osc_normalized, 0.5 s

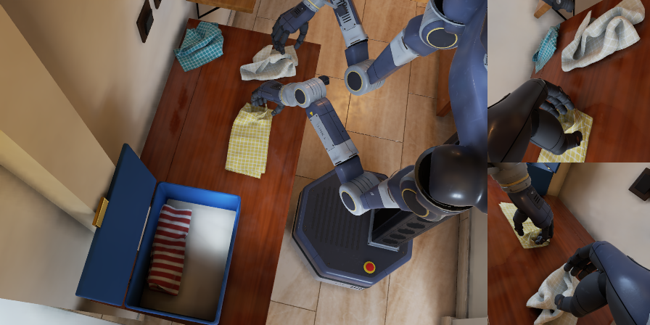R 431 -298 116, 1 25 -97, 75 63 18, 40, tips 15 19 125, 21 74 125, 4 74 125, -12 75 121, -27 77 109. L 454 -119 41, 14 16 -98, -77 64 0, 37, tips 15 -20 124, 21 -72 126, 4 -73 125, -13 -73 122, -28 -75 109. Base. Camera 401 558 1233, 7 -37 -93, -97 -23 2

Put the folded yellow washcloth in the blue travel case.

[0.000, 0.000, 0.000, 0.000, 0.000, 0.000, 0.17, 0.000, 0.000, 0.000, 0.000, 0.000, 0.000, 0.000, 0.000, 0.000, 0.000, 0.000, 0.000, 0.000, 0.000, 0.000, 0.060, 0.122, 0.183, -0.059, 0.083, -0.344, 0.25, 0.002, -0.007, 0.000, 0.000, 0.000, 0.000, 0.000, 0.000, 0.000, 0.000, 0.000, 0.000, 0.000, 0.000, 0.000, 0.000, 0.000, 0.000]
